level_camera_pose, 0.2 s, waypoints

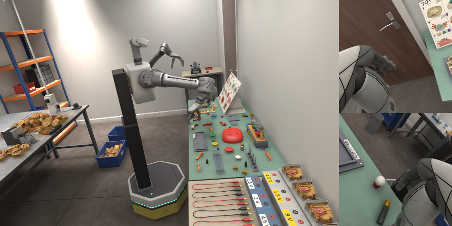R 94 760 1585, 0 100 1, -92 1 -38, 50, tips 11 5 134, 16 96 136, 7 47 80, -11 43 71. L 21 429 2253, 0 100 0, -96 0 -28, 104, tips 9 10 133, 25 -112 135, 7 -113 135, -11 -113 131. Base. Camera 807, -6 38 92, 99 15 0
R523690646500600501408501462050t500500500i500500500m500500500r500500500 L505607813500600500404500472104t500500500i500500500m500500500r500500500 B500500500

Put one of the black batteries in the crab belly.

R523693646500600501408501461044t501505500i500496500m500500499
